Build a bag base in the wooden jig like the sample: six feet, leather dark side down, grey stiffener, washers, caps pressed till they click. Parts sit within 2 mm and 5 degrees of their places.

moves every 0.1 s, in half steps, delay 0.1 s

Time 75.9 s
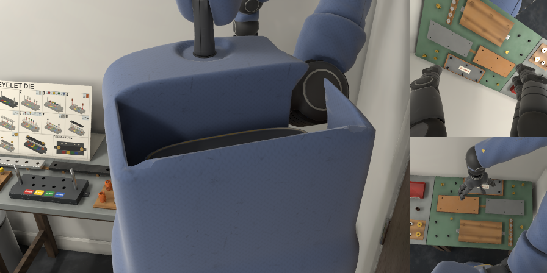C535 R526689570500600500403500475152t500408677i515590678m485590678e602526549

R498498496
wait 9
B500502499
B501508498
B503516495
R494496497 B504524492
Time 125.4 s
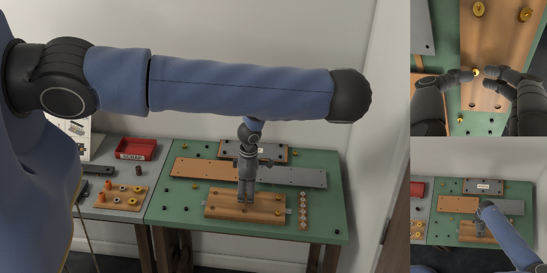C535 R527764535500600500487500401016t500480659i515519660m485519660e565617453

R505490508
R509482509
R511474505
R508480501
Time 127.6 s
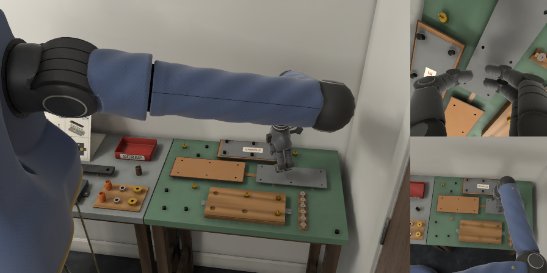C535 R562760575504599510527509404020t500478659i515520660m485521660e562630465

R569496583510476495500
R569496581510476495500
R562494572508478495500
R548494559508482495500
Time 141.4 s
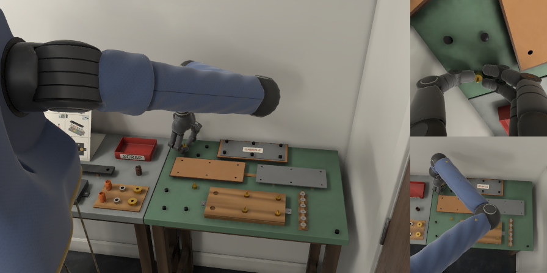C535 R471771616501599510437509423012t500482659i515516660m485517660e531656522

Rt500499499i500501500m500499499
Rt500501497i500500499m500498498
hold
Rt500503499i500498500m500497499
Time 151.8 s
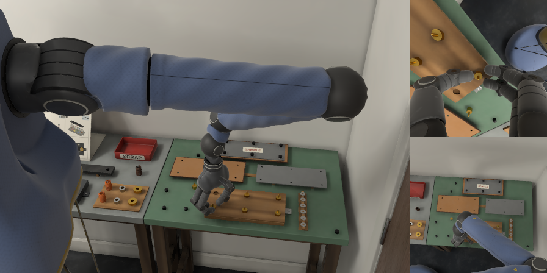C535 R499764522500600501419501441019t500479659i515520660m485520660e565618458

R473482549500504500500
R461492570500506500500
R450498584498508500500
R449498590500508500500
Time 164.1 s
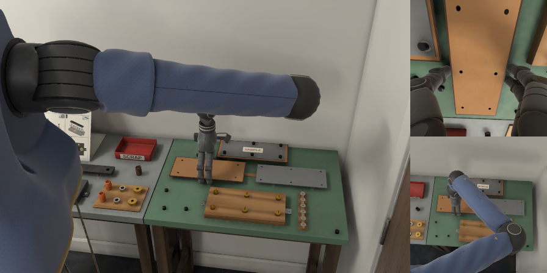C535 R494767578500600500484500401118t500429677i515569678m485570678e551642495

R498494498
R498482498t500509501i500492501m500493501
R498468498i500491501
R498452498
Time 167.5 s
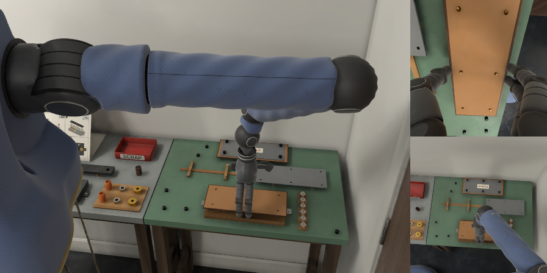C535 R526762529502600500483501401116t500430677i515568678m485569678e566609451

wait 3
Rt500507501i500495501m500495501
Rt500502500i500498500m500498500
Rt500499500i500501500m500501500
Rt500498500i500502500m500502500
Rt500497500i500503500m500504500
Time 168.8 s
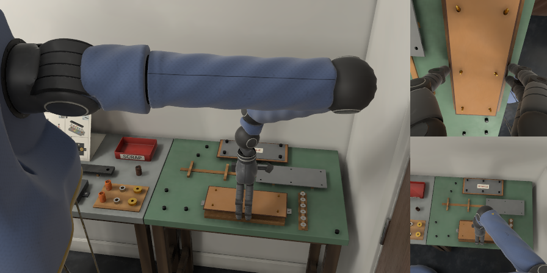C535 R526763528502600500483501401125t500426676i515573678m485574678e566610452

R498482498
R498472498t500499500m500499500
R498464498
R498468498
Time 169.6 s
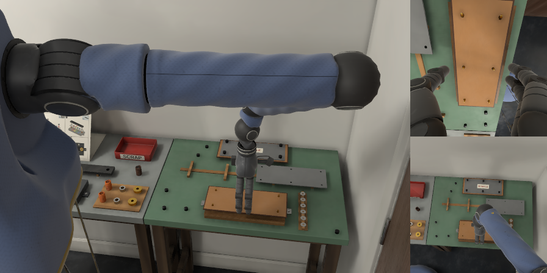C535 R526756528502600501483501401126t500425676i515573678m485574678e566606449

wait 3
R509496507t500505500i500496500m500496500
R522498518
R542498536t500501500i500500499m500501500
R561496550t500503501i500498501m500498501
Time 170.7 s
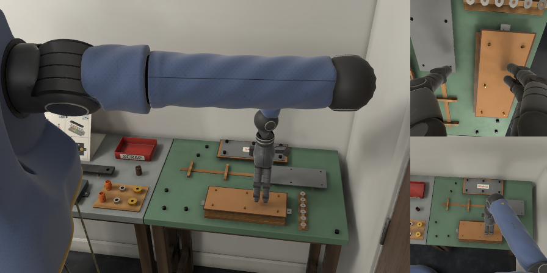C535 R544756543501600500484500401117t500430677i515569678m485569679e566610454

R583496568500500500500t500504500i500497500m500497500e494526543
R581496566t500498500i500502500m500501500e491532551
R579494564e491528547
R563496550
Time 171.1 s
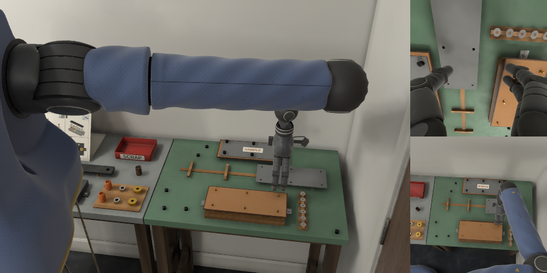C535 R561756557500600500484500401112t500432677i515566678m485568679e565616462

R538498532
R522496518
R509496507
hold
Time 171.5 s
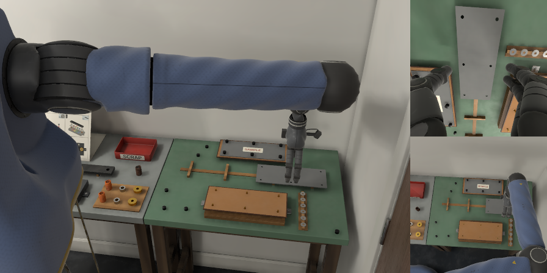C535 R572756565500600500484499401116t500430677i515568678m485569679e563620468

hold
hold
hold
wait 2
R498506498
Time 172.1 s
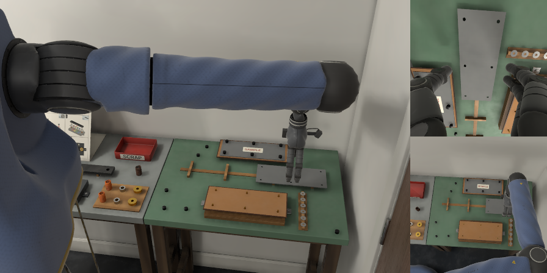C535 R572756565500600500484500401116t500430677i515568678m485569679e563620468

R498516498500500502500
R498528498
R498534498
R498534498
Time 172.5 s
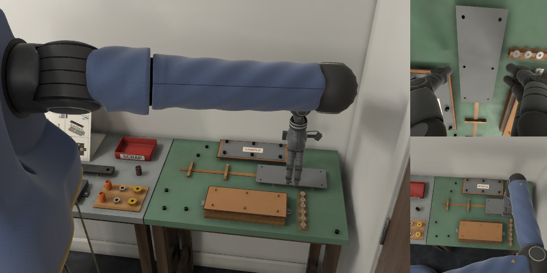C535 R572760566499600500484500401116t500430677i515568678m485569679e563622470

R498528498
R498518498
R498510498
R498504498
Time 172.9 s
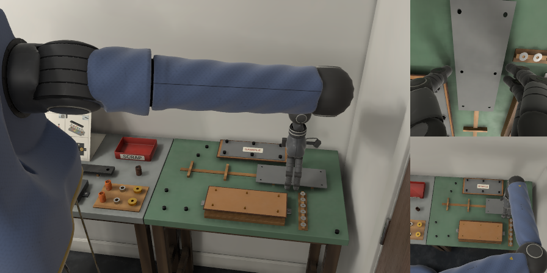C535 R572767566499600500484499401116t500430677i515568678m485569679e562625472

hold
hold
Rt500505500i500496500m500498500
Rt500512500i500489500m500490500
Ri500489500
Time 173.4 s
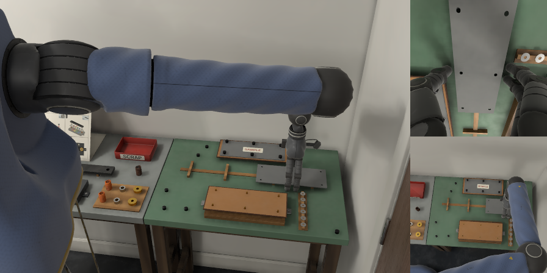C535 R572768566499600500484500401115t500431677i515568678m485569679e562625472

Ri500495500m500491500
Rt500494500i500499500m500501500
Rt500498500i500497500m500499500
Rt500503500i500495500m500497500
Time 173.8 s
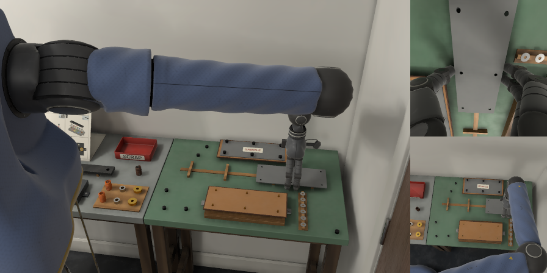C535 R572768566499600500484500401102t500437677i515561678m485561678e562625472

Rt500510500i500490500m500491500
R498494498
R498480498t500509500i500490500m500492500
R498466498t500510500
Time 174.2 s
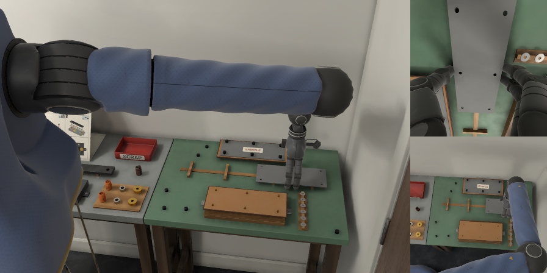C535 R572767566499600500484499401100t500437677i515559678m485559678e562625472

R498452496
R495446494
R487454491
R476470480
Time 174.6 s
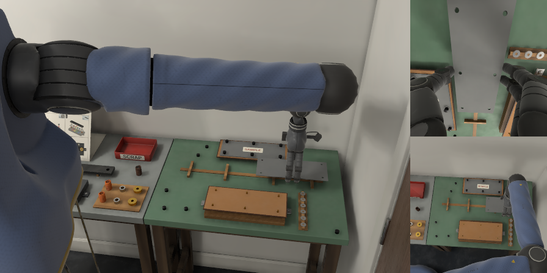C535 R572758565500600500484500401099t500437677i515558678m485559678e563621469

R456484462
R436492446
R423496434
R414498429
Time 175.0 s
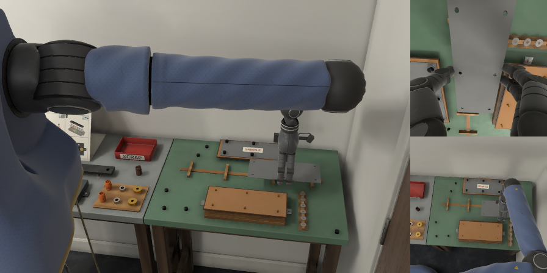C535 R562756557500600500484500401099t500437677i515558678m485559678e565616463

R412496429
R414498429
R414498429
R416498428
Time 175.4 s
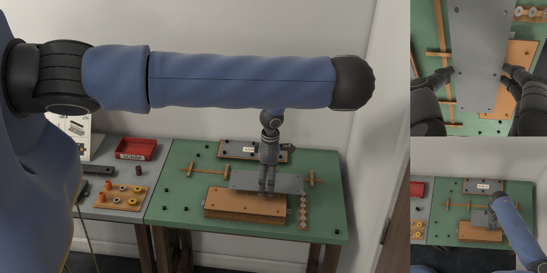C535 R544756542500600500484500401099t500437677i515558678m485559678e566610454

R425496437
R438496448
R456496464
R471498477
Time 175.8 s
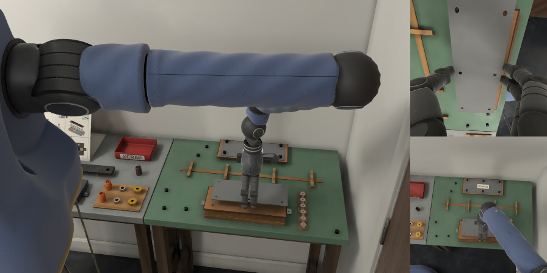C535 R529755530500600500484500401099t500437677i515558678m485559678e566606450

hold
R496498496
hold
R498496498
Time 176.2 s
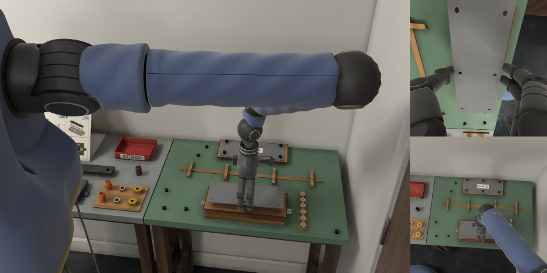C535 R527756528499600500484500401099t500437677i515558678m485559678e566606449

hold
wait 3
R500506496502500500500
R500514496
R500516496
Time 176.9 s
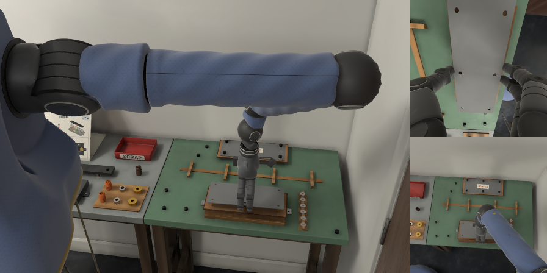C535 R527757528499600500484500401099t500437677i515558678m485559678e566606449

R498510498502502502500
R496506498
R498504498500500500500
hold
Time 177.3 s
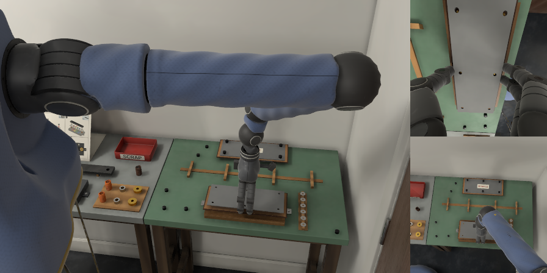C535 R527760528498600501483501401099t500437677i515558678m485559678e566606449

R498498498
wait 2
Rt500505500i500496500m500497500
Rt500501500i500500501m500500501
Rt500499500i500502500m500502500
Rt500497500i500503500m500503500
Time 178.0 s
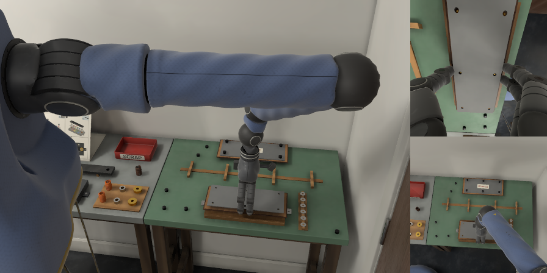C535 R527760528499600501483500401101t500436677i515559678m485559678e566607450

Rt500496500i500504500m500504500
Ri500506500m500505500
Rt500499500i500506500
hold
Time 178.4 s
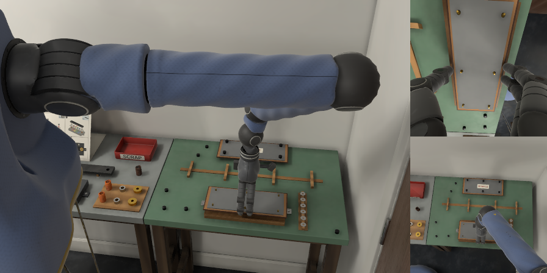C535 R527760528499600501483500401108t500432677i515563678m485563679e566607450

Rt500501500i500501500
Ri500499500
R498492498
R498482498
R498476498
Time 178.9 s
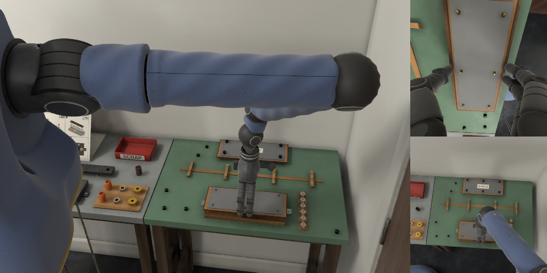C535 R527760528499600501483501401110t500433677i515566678m485565679e566607449

R498476498
R498482498
hold
hold
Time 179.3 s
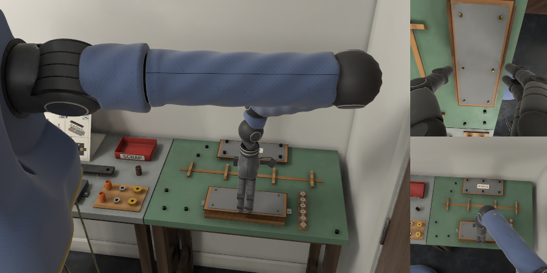C535 R527756528499600501483501401110t500433677i515566678m485565679e566605448

hold
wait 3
R502496496500504500500t500508500i500492500m500493500
R507496493500510500500t500512500i500488500m500490500
R519496488498520500500i500488500m500489500
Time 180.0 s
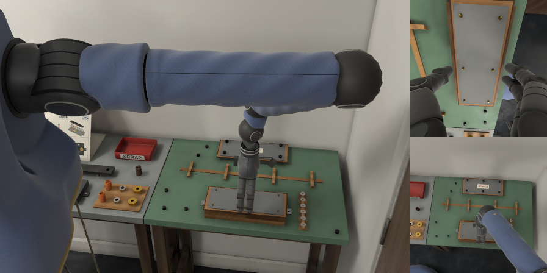C535 R527756528499600501482501402107t500435677i515564678m485564679e566605448

R526498481498528500500t500506500i500488500m500489500
R532498479498534500500t500504500i500488495m500489498
R534498476496538500500t500504500i500488491m500489493
R536496476496540500500t500506500i500487483m500488487
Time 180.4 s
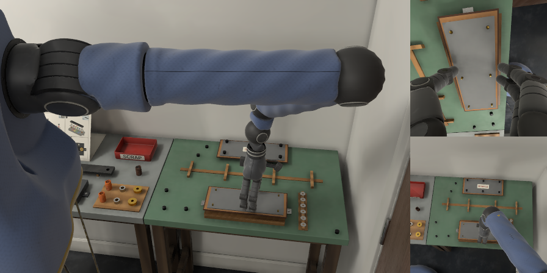C535 R533756525499600500464499407081t500445677i515548677m485550678e566602445

R536496476498538500500t500511491i500488486m500488484
R536496476498538502500t500512488i500490492m500489489
R536496476498538502500t500512485i500490498m500490495
R538496476496538502500t500511489i500488499m500490498
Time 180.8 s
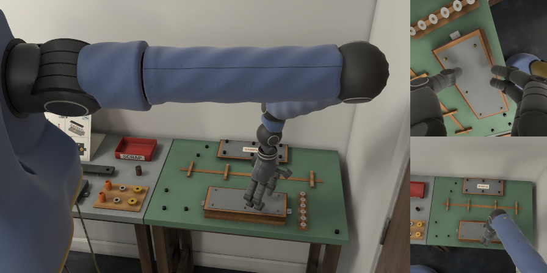C535 R541756520497600498439497421053t500457669i515532660m485533662e566598442

R536498476498538502500t500508494i500489500m500487499
R536498476498538502500t500505498i500495500m500494500e499494486
R538496476498538502500t500504500i500496500m500495500
R536496478498538502500t500504500m500496500
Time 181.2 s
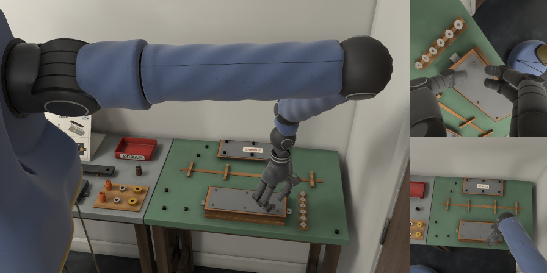C535 R549756515495600497419494441029t500469659i515520660m485521660e566594439

R536496476498538502500t500505500
R536496476498538502500t500507500m500498500
R536496474498538502500t500506500
R536498476498538502500t500506500
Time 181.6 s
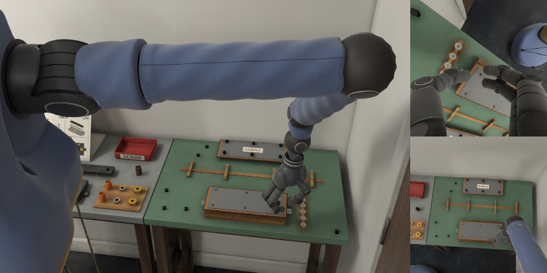C535 R557756510492600498406492466020t500475659i515518660m485518660e566591436

R536498476500538504500t500501500i500499500m500499500
R536496476500538504500t500502498i500498499m500498499
R536496474500538502500t500501500i500499500m500499500
R530506479500534502500t500502500i500501500m500501500
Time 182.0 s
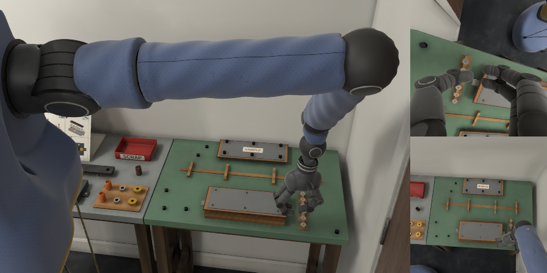C535 R565756505490599500401490494015t500479658i515517660m485517660e565587433

R526514481500526502500
R517518488500518502500
R509514493500512500500
R502508496
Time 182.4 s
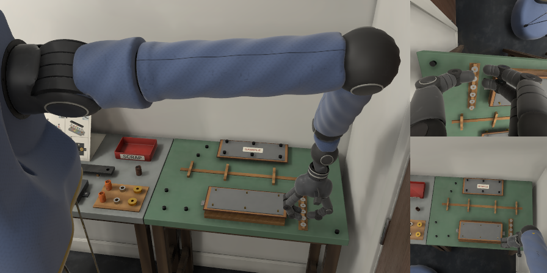C535 R571759502488599502402488514014t500481658i515518660m485517660e565587432

hold
hold
hold
hold
hold
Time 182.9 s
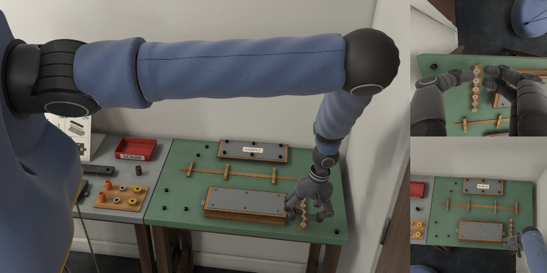C535 R571760502488599502402488516014t500481658i515518660m485518660e565588432

hold
R498508502
R498522504
R498534502
R498540500
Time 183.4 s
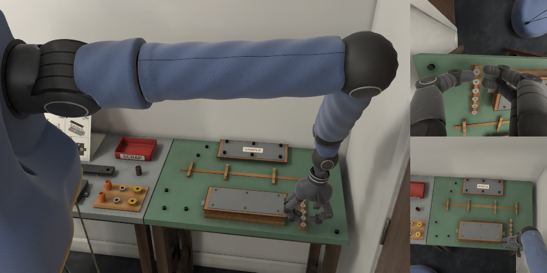C535 R571764502488599502402488516014t500481658i515518660m485518660e565590434

R496534498
R498522496
R498508496
hold
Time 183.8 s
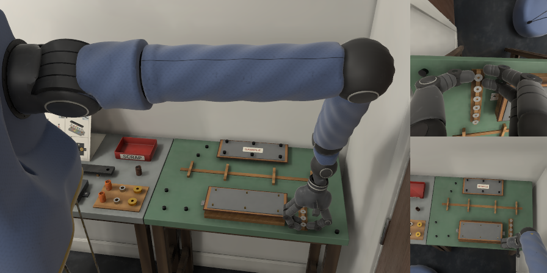C535 R572770502488599502402488516014t500481658i515518660m485518660e566594437

R498496498
Rt500504500i500496500m500496500
Rt500505500i500495500m500495500
Rm500495500
Rt500501500i500495500m500499500
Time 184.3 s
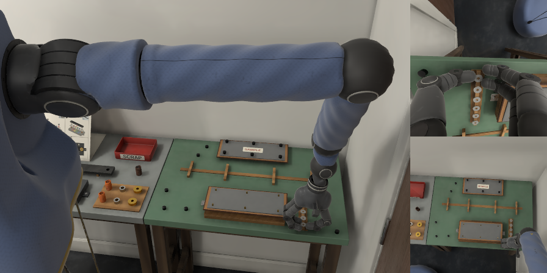C535 R571771502488599502402488516009t500484658i515515660m485515660e566594438

Rt500498500i500495500
Ri500495500
Rt500500499i500501500
Rt500503499i500500499m500498499
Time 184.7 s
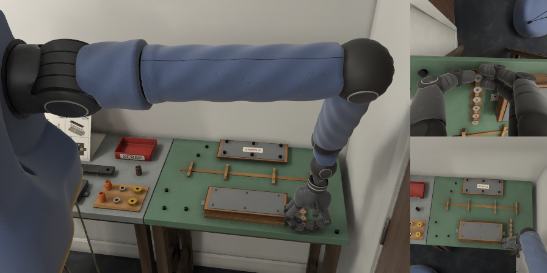C535 R571770502488599502402488516006t500483658i515509660m485514660e566594438

Rt500504499i500500499m500497499
hold
Rm500497499
Ri500499500
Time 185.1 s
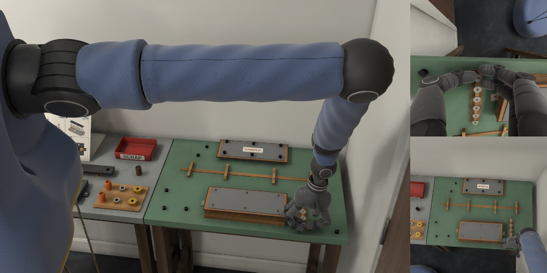C535 R571770502488599502402488516003t500486658i515509659m485513660e566594437

Rm500497499
Ri500499500
R498494498
R498486498
R498472498t500502500i500499500
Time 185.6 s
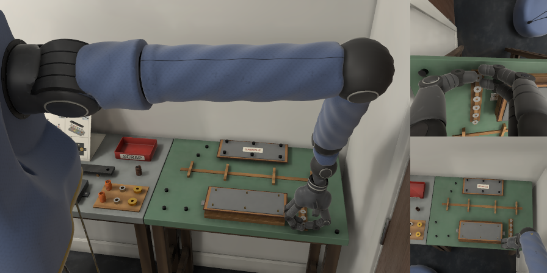C535 R571770502488599502402488516001t500486658i515508659m485512659e566594437

R496460500
R488450503e498482478
R475446507t500502499i500499500m500497499
R451454515500500498500
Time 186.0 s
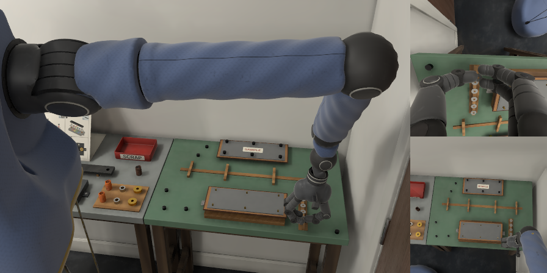C535 R569760503489599502402488516001t500487658i515508659m485512660e565589432

R430470521500500496500
R415486529500500496500
R409494534498500496500
R407498534498500496500
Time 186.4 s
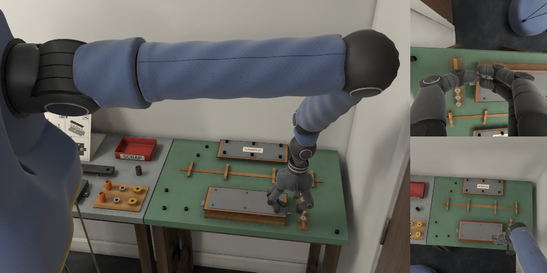C535 R555757508491600502402491516000t500487658i515507659m485512660e565588432

R407496532500500496500
R405496530500500496500
R409496530500500496500
R419498529500500496500
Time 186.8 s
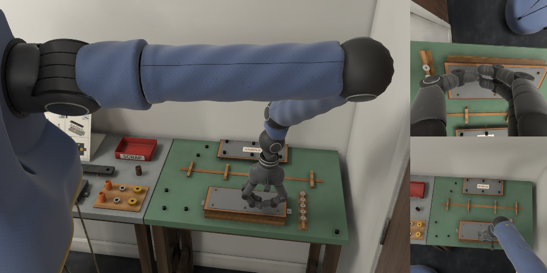C535 R534756516495600501401495516000t500487658i515507659m485512660e566596440

R434498523
R451498515500500498500
R471498507
hold
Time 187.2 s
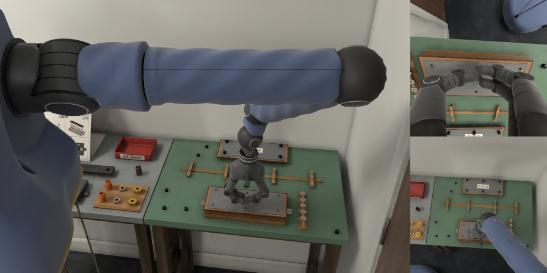C535 R524757520497600501401497516000t500487658i515507659m485512660e566601444

R496496500
R498496498
hold
hold
hold
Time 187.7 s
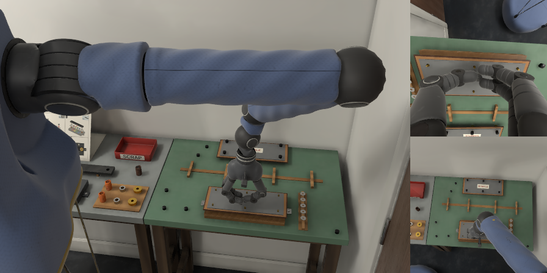C535 R523757520497600501401497516000t500487658i515507659m485512660e566602445

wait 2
R503504492
R507512485
R506518481
R504518483
R503516490
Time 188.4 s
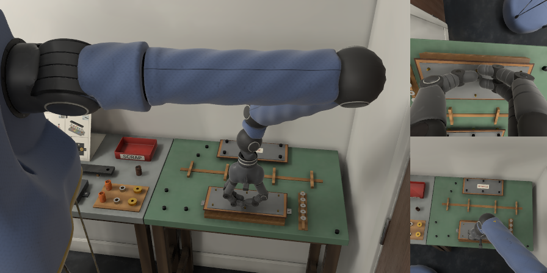C535 R524759518497600501401497516000t500487658i515507659m485512660e566602445

R500512496
R498510498
R498508498
R498504498
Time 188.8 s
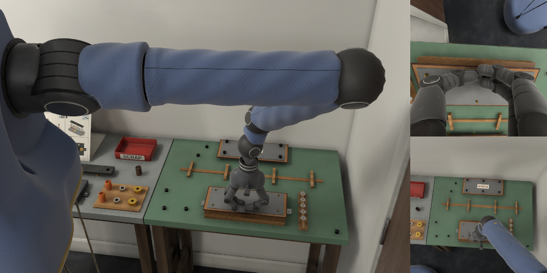C535 R525763517497600501401497516000t500487658i515507659m485512660e566603445

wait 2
Rm500498499
Rt500501500m500499500
Rt500499500i500501500m500501500
Rt500497500i500503500m500502500
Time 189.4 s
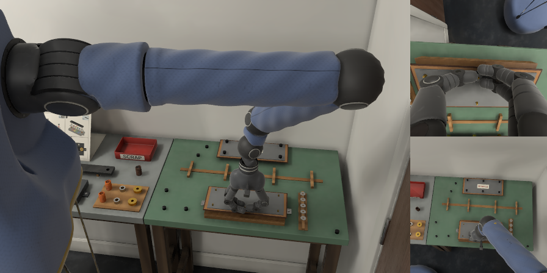C535 R525764517497600501401497516000t500487658i515507659m485512660e566603446

Rt500496500i500504500m500504500
Rt500495500i500505500m500505500
Rt500497500i500507501m500503500
Ri500506501
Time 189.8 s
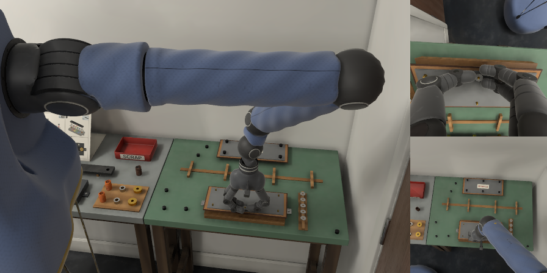C535 R525764517497600501401497516010t500482658i515513659m485517660e566603446

hold
Ri500502500
R498496498
R498488498i500501500
R500480498
